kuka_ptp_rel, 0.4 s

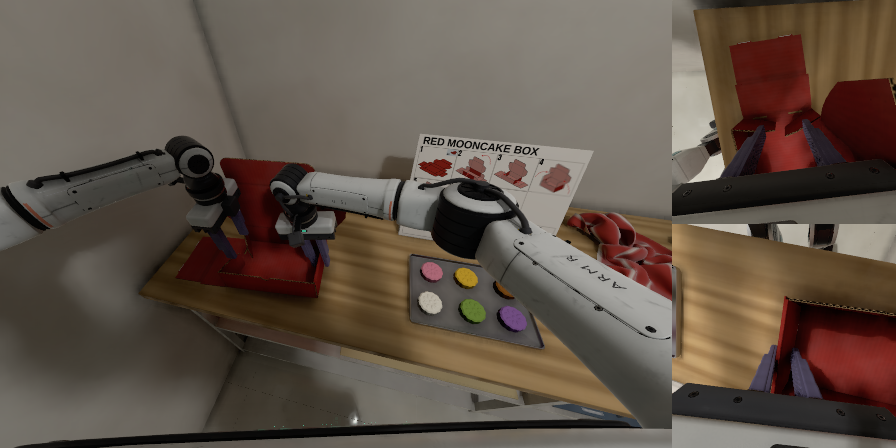R joints 76 -6 -93 57 -103 91 -106, 482 29 838, -3 -17 -99, 15 97 -17, 25. L joints 79 43 -87 86 81 -84 -56, 519 250 880, 2 0 -100, 99 -16 2, 66. Torso joints 390. Base. Head -2 48. Camera 146 -3 1357, 67 -2 -74, -3 -100 0

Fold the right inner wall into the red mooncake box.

R: PTP_REL {A1 0.02, A2 0.31, A3 -0.10, A4 0.68, A5 -0.17, A6 -0.10, A7 0.30}
R: GRIP(0.8)
L: GRIP(65.7)
